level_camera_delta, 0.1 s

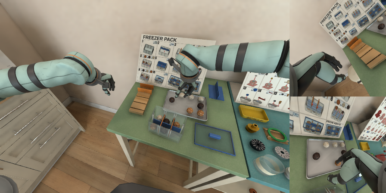R 162 381 363, -35 93 -11, 88 36 31, 26, tips 13 13 104, 13 66 105, 5 37 62. L -166 344 366, 0 100 0, -18 0 -98, 18, tips 12 -24 105, 20 -55 105, 5 -54 105. Base. Camera 498, -2 72 69, 100 3 0

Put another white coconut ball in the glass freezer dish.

R538514533500500499501t500500500i500500500m500500500 L500500500500500500501t500500500i500499501m500500500
